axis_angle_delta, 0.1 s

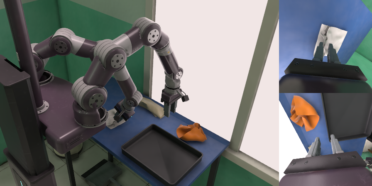R 457 -272 162, 0 0 -100, -100 -1 0, 36. L 349 -18 38, 0 53 -85, -7 85 53, 19. Base. Camera -444 -913 1041, 60 56 -58, 69 -72 1

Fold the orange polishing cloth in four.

right position: 0.0 0.0 0.0
left position: 0.0 -0.7 0.6; gripper: 2.2
base: 0.0 0.0 0.0
